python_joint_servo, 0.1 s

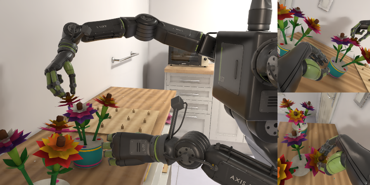R joints 108 16 -122 49 -24 59 156, 610 -45 222, -32 24 -92, 69 72 -5, 24, tips 15 28 124, 24 66 126, 7 66 126, -10 40 61, -22 40 55. L joints -4 45 -12 127 43 -28 69, 448 142 130, 30 -87 -40, -95 -25 -16, 11, tips 15 -34 124, 21 -60 125, 4 -60 125, -12 -60 122, -28 -62 109. Torso joints 466. Base. Camera 442 786 419, -7 -97 -23, -100 7 1
right.servo_j([1.887, 0.282, -2.126, 0.862, -0.426, 1.024, 2.726])
right.gripper.move(0.024)
right.move_thumb(0.015, 0.028, 0.124)
right.move_index(0.024, 0.066, 0.126)
right.move_middle(0.007, 0.066, 0.126)
right.move_ring(-0.010, 0.040, 0.061)
right.move_little(-0.022, 0.040, 0.055)
left.servo_j([-0.067, 0.780, -0.206, 2.223, 0.754, -0.487, 1.198])
left.gripper.move(0.011)
left.move_thumb(0.015, -0.034, 0.124)
left.move_index(0.021, -0.060, 0.125)
left.move_middle(0.004, -0.060, 0.125)
left.move_ring(-0.012, -0.060, 0.122)
left.move_little(-0.028, -0.062, 0.109)
torso.move(0.466)
base.move(0.000, 0.000, 0.000)

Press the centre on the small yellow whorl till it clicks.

right.servo_j([1.889, 0.275, -2.123, 0.839, -0.424, 1.043, 2.724])
right.gripper.move(0.023)
right.move_ring(-0.010, 0.040, 0.062)
right.move_little(-0.021, 0.038, 0.058)
left.move_index(0.021, -0.059, 0.126)
left.move_ring(-0.013, -0.060, 0.122)
